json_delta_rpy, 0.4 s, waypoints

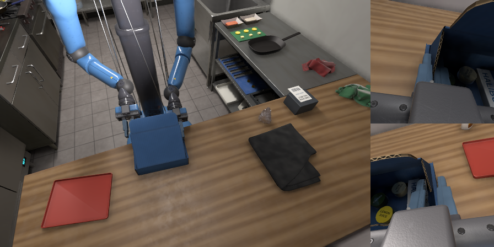R 433 -151 905, 93 -15 -33, -16 -99 0, 18. L 499 51 874, 97 -13 -21, -13 -99 1, 6. Base. Camera 920 -63 1553, -57 18 -80, 34 94 -3

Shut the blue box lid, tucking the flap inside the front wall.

{"right": {"position": {"x": 0.6, "y": -23.2, "z": 57.2}, "rotation": {"roll": 1.9, "pitch": 14.7, "yaw": -6.6}, "grip": 0.02}, "left": {"position": {"x": 0.8, "y": -0.2, "z": -1.7}, "rotation": {"roll": 0.2, "pitch": 0.5, "yaw": 0.1}, "grip": 0.00}, "base": {"forward": -0.1, "left": 0.2, "turn_left": 0.0}}
